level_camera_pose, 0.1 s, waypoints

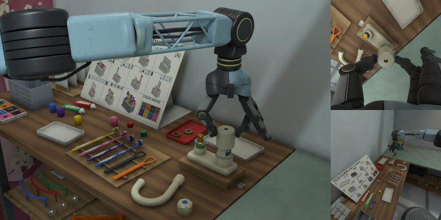R 160 528 974, 2 100 1, 100 -2 -3, 41, tips 0 -33 175, 30 99 175, 0 31 177, -30 102 174. Camera 683, 0 44 90, 100 0 0
R540632493502600501600498497041t500500500i500500500m500500500r500500500

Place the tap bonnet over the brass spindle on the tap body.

R540638493502600501600498497026t500532488m500452477r500505496
